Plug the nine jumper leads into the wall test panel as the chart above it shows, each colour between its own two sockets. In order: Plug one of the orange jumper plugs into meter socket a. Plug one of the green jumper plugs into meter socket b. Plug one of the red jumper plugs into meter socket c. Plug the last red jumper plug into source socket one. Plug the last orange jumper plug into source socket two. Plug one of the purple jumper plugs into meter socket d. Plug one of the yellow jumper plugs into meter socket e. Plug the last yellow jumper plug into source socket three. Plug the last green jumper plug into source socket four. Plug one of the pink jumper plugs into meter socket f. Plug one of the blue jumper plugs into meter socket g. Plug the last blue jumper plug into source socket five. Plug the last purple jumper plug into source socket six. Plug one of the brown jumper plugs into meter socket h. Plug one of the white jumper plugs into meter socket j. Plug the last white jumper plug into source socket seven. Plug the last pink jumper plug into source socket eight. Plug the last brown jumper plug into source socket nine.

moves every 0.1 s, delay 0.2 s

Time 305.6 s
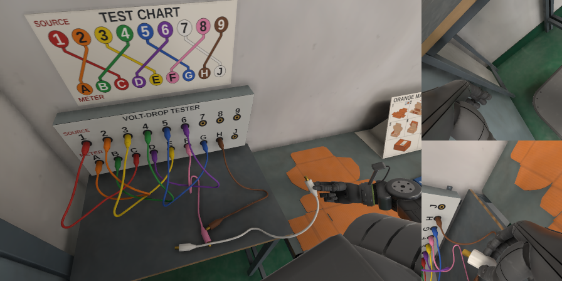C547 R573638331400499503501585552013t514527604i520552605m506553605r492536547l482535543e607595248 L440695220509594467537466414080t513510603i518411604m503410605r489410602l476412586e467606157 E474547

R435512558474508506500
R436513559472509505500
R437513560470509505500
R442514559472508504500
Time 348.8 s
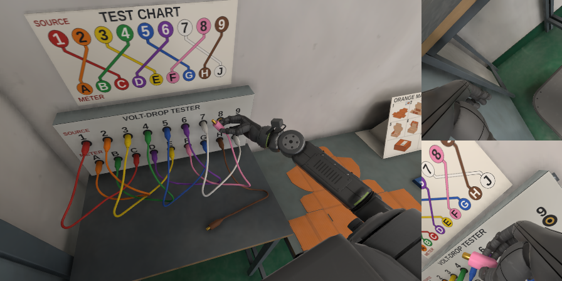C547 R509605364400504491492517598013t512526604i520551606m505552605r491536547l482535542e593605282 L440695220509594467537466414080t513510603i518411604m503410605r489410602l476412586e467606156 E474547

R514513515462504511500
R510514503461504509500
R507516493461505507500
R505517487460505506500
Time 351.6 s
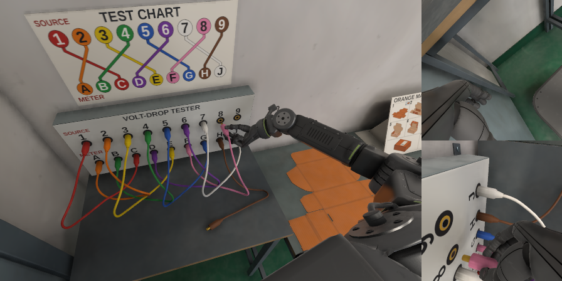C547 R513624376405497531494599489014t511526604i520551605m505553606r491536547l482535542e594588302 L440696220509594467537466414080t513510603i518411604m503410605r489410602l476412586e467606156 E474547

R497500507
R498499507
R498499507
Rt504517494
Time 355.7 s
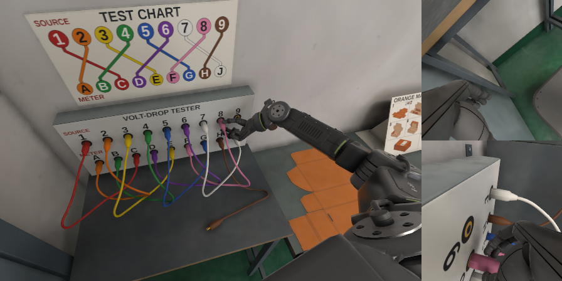C547 R511624382405498531494599488025t508521603i520558605m506560606r492535548l482534544e589590305 L440696220509594466537466414080t513510603i518411604m503410605r489410602l476412586e467606156 E474547

R500499486r500500502l500500503
R501499485t501500500
Rr500500502l501500501
R500498493
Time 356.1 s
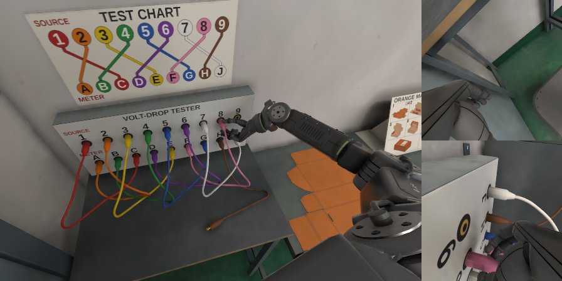C547 R511624380405498532494599488026t512520604i520559605m505558605r492534552l482533549e591589303 L440696220509594466537466414080t513510603i518411604m503410605r489410602l476412586e467606156 E474547

Rr500500502
R499499498r500500502l500500501
hold
hold
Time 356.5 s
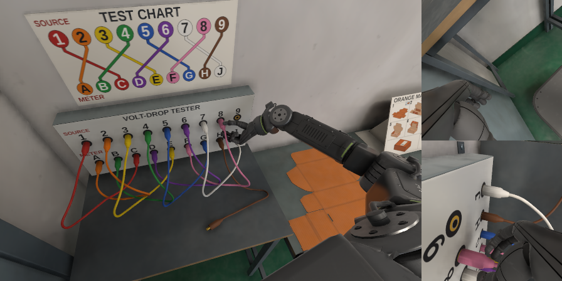C547 R511624378405498532494599488026t512520604i520559605m505558605r492534555l482533550e592589302 L440696220509594466537466414080t513510603i518411604m503410605r489410602l476412586e467606156 E474547

hold
Rt500502501i500498501m500497500
Rt500504501i500496501m500495500
Rt500504500i500495500m500494500
Rt500506500i500493500m500494500
Rt500506500m500494500
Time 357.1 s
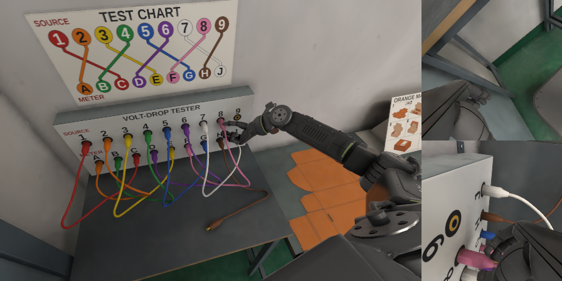C547 R511624378405498531494599488019t512523605i520555606m505554606r492534555l482533550e592589303 L440696220509594466537466414080t513510603i518411604m503410605r489410602l476412586e467606156 E474547

Ri500499500m500495500
Rt501504499i499495499m500498499
Rt502511496i499491497m500495497r500500498l500500498
Rt502515494i498489496m500493495l501500498
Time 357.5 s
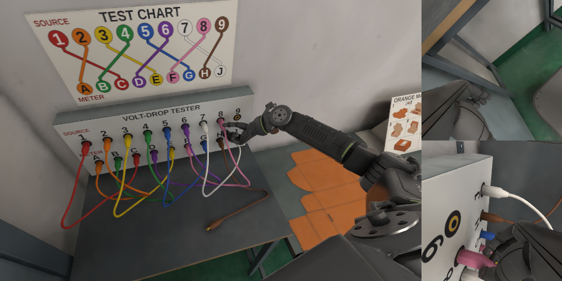C547 R511624378405498531494599488013t512526605i520554606m505550606r492534555l482533550e592589303 L440695220509594466537466414080t513510603i518411604m503410605r489410602l476412586e467606156 E474547

Rm500493497r500500497
Rt503514495i498489496m499493497l501500498
Ri499489497r500500498
Rr500500498l500500498
Rr500500498l500500498
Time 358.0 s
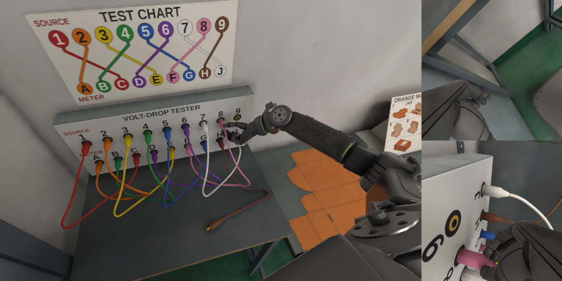C547 R511624378405498531494599488010t512528604i521552606m505549605r492534552l483533547e592589302 L440696220509594466537466414080t513510603i518411604m503410605r489410602l476412586e467606156 E474547

hold
Rr500500498l500500498
hold
hold
Rr500501498l500501499
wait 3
R498498503
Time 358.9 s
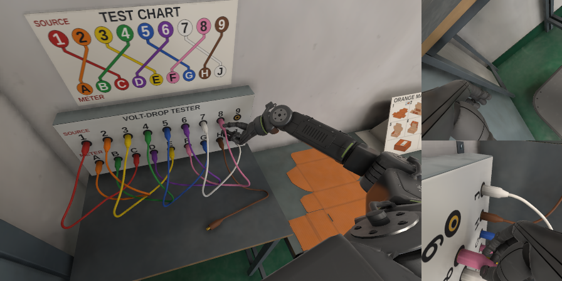C547 R511624378405498532494599488009t512528604i521552606m505549605r492535548l482534544e592589303 L440696220509594466537466414080t513510603i518411604m503410605r489410602l476412586e467606156 E474547

R497498506r500501499l500501499
R496498508t504515495i497489496
R495498511t505517494i497487495m500492496
R495499513t506519493m500491496r499501500
R494499514t507520493i498486495
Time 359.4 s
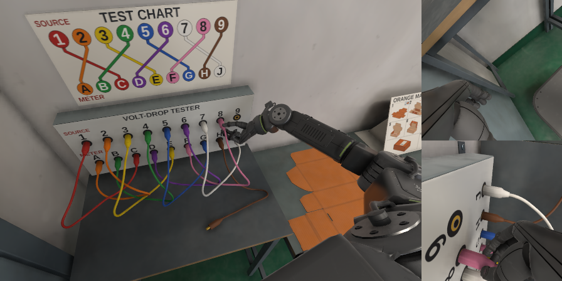C547 R511624379405498531494599488009t510528604i520552606m504549605r492535547l482535543e590589305 L440696220509594467537466414080t513510603i518411604m503410605r489410602l476412586e467606157 E474547

R494499515t505520493i498487496
R494499516
hold
R494499512
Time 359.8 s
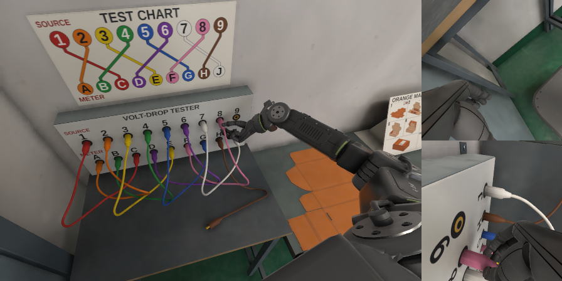C547 R510624381405499531495599488009t506530603i519552606m504550605r491536547l481535543e588590307 L440696221509594467537466414080t513510603i518411604m503410605r489410602l476412586e466606159 E474547

R495498505
R496498498
R497499494
R498499490e513492494
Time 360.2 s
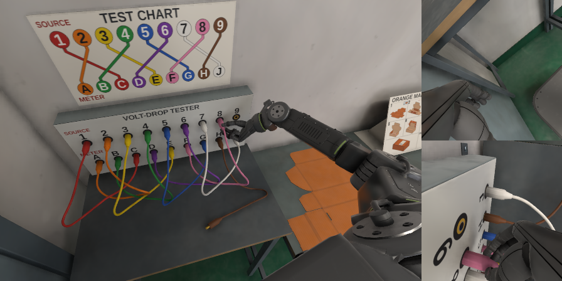C547 R510624381405499531494599488009t505530603i519552606m504551606r491536547l481535543e589590306 L440696221509594467537466414080t513510603i518411604m503410605r489410602l476412586e466606158 E474547

R498499491
R498499492
Rt505519492i498487495
hold
